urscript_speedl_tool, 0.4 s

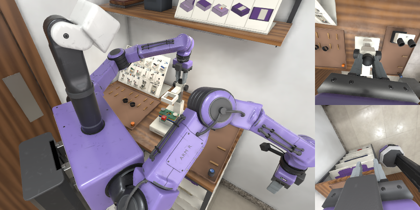R 424 640 309, 0 100 0, -69 0 -73, 36. L 130 532 850, 1 100 0, 77 -1 -64, 31. Base. Camera 812, 0 64 77, 100 0 0

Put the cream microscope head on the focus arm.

speedl(in_tool([0.000, 0.000, 0.000, 0.00, 0.00, 0.00]), a=5) # right
rq_move(158) # right
speedl(in_tool([0.000, 0.001, 0.000, -0.02, 0.01, 2.03]), a=5) # left
rq_move(196) # left
set_base([0.000, 0.000, 0.000])
